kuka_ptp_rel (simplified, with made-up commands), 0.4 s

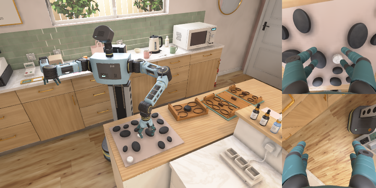R joints 98 26 84 116 83 89 -52, 79 -591 181, 0 0 -100, 0 100 0, 112, tips 19 -66 131, 19 66 131, -19 66 131, -19 -66 131. L joints 100 58 -118 86 -83 72 -38, 507 352 73, -2 0 -100, 43 -90 -1, 59, tips 19 38 131, 19 -38 131, -19 -37 131, -19 38 131. Torso joints 682. Base. Camera 1317 476 916, -83 -15 -54, -15 99 -4

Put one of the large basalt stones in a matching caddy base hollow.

R: PTP_REL {A1 0.04, A2 0.09, A3 -0.03, A4 0.08, A5 0.01, A6 0.00, A7 -0.17}
L: PTP_REL {A1 -4.33, A2 -15.08, A3 1.58, A4 -17.15, A5 4.96, A6 0.00, A7 -0.33}
L: GRIP(59.4)
